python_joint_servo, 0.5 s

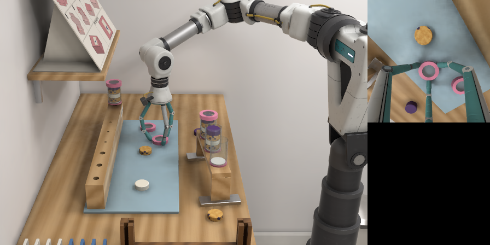R joints 96 63 -117 87 -87 67 -81, 517 -378 24, 0 0 -100, 24 -97 0, 53, tips 0 -32 199, 28 16 199, -30 18 200. Torso joints 411. Base. Camera 685 1235 868, -14 -89 -43, -99 15 1
arm.servo_j([1.667, 1.101, -2.041, 1.523, -1.518, 1.177, -1.411])
arm.gripper.move(0.053)
arm.move_thumb(0.000, -0.032, 0.199)
arm.move_index(0.028, 0.016, 0.199)
arm.move_middle(-0.030, 0.018, 0.200)
torso.move(0.411)
base.move(0.000, 0.000, 0.000)

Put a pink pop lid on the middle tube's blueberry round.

arm.servo_j([1.690, 1.110, -2.040, 1.541, -1.517, 1.198, -1.404])
arm.gripper.move(0.039)
arm.move_thumb(0.000, -0.025, 0.198)
arm.move_index(0.018, 0.011, 0.197)
arm.move_middle(-0.020, 0.012, 0.197)
torso.move(0.414)
